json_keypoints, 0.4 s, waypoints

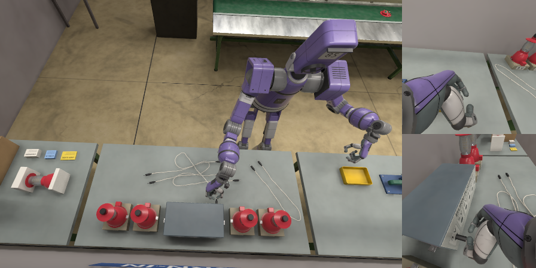R 602 -369 77, 52 30 -80, -2 -93 -36, 4, tips 15 33 106, 18 60 109, 6 46 62, -10 44 55. L 341 369 173, -8 -61 -79, -94 -21 25, 11, tips 17 -28 106, 17 -65 108, 6 -43 75, -10 -40 66. Base. Camera 832 -479 1254, -48 1 -88, -4 100 3
{"right": {"points": [539.2, -404.9, 172.6, 601.8, -357.2, 81.1, 601.4, -379.8, 72.3], "thumb": [15.4, 33.3, 105.9], "index": [18.1, 59.6, 109.4], "middle": [6.1, 45.6, 62.3], "ring": [-10.1, 43.5, 54.8]}, "left": {"points": [350.4, 442.0, 268.1, 326.5, 366.0, 176.9, 355.9, 372.6, 169.1], "thumb": [17.4, -28.2, 106.3], "index": [17.4, -65.5, 107.8], "middle": [6.2, -43.2, 74.6], "ring": [-10.1, -40.3, 66.1]}, "base": [0.0, 0.0, 0.000]}

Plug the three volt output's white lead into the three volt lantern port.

{"right": {"points": [508.0, -422.8, 190.4, 559.3, -357.3, 102.4, 568.0, -386.5, 91.7], "thumb": [16.4, 27.9, 106.4], "index": [17.1, 65.6, 108.3], "middle": [6.1, 44.6, 72.0], "ring": [-10.1, 41.1, 63.6]}, "left": {"points": [350.1, 441.8, 268.4, 326.5, 366.0, 177.0, 356.0, 372.8, 169.1], "thumb": [17.3, -27.8, 106.4], "index": [17.4, -65.4, 107.6], "middle": [6.9, -43.4, 74.5], "ring": [-10.1, -40.4, 66.4]}, "base": [-0.5, 0.2, 0.000]}
